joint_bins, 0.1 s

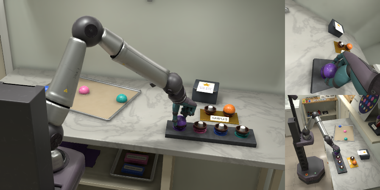R joints 29 34 -34 96 65 35 -72, 432 -417 57, 0 0 -100, 86 -50 0, 34, tips 16 12 125, 15 77 125, 7 45 63, -10 43 56, -22 41 51. Torso joints 614. Base. Camera -783 -416 763, 89 12 -45, 15 -99 4

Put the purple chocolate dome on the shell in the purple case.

127 126 126 127 125 129 131 107 128 125 128 128 132 128 128 128 129 128 127 129 128 128 128 128 128 128 128
